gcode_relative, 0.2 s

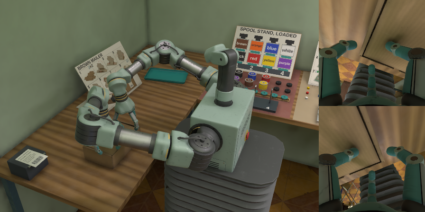R 473 -63 896, -16 -11 -98, -79 -58 19, 69, tips 0 -40 145, 37 22 147, -38 22 146. L 480 125 897, -15 12 -98, 76 -62 -19, 69, tips 0 41 145, 38 -22 146, -38 -22 146. Base. Camera -210 1036 1817, 36 -76 -54, -91 -43 -1

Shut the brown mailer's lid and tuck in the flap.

T1 G91 G1 X0.8 Y-0.9 Z4.0 A0.0 B0.0 C0.0 S77.1
T1 M100 (thumb) 0.0 -1.0 0.0
T2 G91 G1 X-0.6 Y0.9 Z3.7 A0.0 B0.1 C-0.2 S75.9
T2 M100 (thumb) 0.0 1.0 0.1
